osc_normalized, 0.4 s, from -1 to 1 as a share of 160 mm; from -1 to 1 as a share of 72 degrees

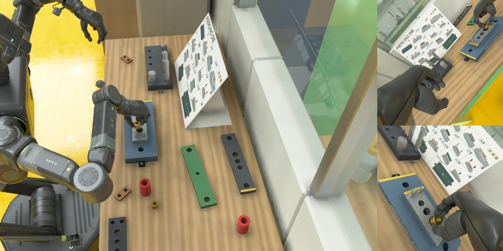R 470 -107 89, 0 0 -100, 95 30 0, 18, tips 15 26 124, 24 59 126, 6 60 125, -10 42 57, -21 41 51. L 372 272 222, 0 0 -100, -90 43 0, 23, tips 15 -28 125, 24 -66 125, 7 -66 125, -10 -40 66, -21 -39 59. Base. Camera 384 -1108 1163, 19 65 -74, 97 -26 1

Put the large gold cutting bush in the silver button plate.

[0.018, -0.020, -0.042, -0.002, 0.001, -0.024, 0.92, 0.000, 0.000, 0.000, -0.002, -0.007, -0.002, 0.000, 0.000, 0.000, 0.000, 0.000, 0.000, 0.000, 0.000, 0.000, 0.000, 0.000, 0.000, 0.000, 0.000, 0.000, 0.51, 0.000, 0.000, 0.000, 0.000, 0.000, 0.000, 0.000, 0.000, 0.000, 0.000, 0.000, 0.000, 0.000, 0.000, 0.000, 0.000, 0.000, 0.000]
